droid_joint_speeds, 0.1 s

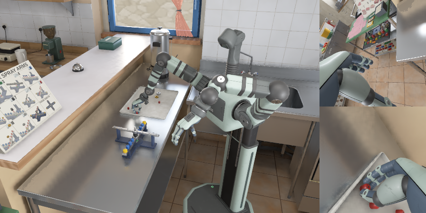R joints 131 29 -44 107 -21 18 -6, 401 -550 22, 0 0 -100, 80 -60 0, 8, tips 13 28 104, 20 48 105, 5 48 105, -9 34 51. L joints 167 39 38 103 60 -24 -33, 494 267 354, 0 0 -100, -100 0 0, 81, tips 13 10 103, 18 -89 104, 3 -89 105, -11 -90 102. Torso joints 730. Base. Camera 975 1039 1005, -38 -79 -49, -90 43 0

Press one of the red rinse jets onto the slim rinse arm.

[0.29, -0.21, -0.15, 0.12, -0.07, -0.22, -0.08, 1.00, 0.000, 0.000, 0.000, 0.000, 0.000, 0.000, 0.000, 0.000, 0.000, 0.000, 0.000, -0.010, 0.00, 0.00, 0.00, 0.00, 0.00, 0.00, 0.00, 0.00, 0.000, 0.000, 0.000, 0.000, 0.000, 0.000, 0.000, 0.000, 0.000, 0.000, 0.000, 0.000, 0.000, 0.000, 0.000, 0.00]
